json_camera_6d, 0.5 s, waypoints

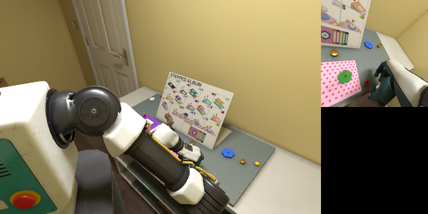R 136 253 867, 8 83 56, 100 -5 -7, 11, tips 18 29 107, 18 65 108, 7 44 74, -10 40 66, -21 39 60. Base. Camera 1558, -8 -83 -56
{"arm": {"position": [0.136, 0.253, 0.867], "rotation": [0.027, -0.561, 0.827, 0.996, -0.051, -0.067], "gripper": 0.011, "thumb": [0.018, 0.029, 0.107], "index": [0.018, 0.065, 0.108], "middle": [0.007, 0.044, 0.074], "ring": [-0.010, 0.040, 0.066], "little": [-0.021, 0.039, 0.060]}, "base": [0.000, 0.000, 0.000]}

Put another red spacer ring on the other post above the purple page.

{"arm": {"position": [0.141, 0.291, 0.893], "rotation": [0.028, -0.556, 0.831, 0.996, -0.052, -0.068], "gripper": 0.010, "thumb": [0.018, 0.029, 0.107], "index": [0.017, 0.065, 0.107], "middle": [0.007, 0.044, 0.073], "ring": [-0.010, 0.040, 0.066], "little": [-0.021, 0.039, 0.060]}, "base": [0.000, 0.000, 0.000]}
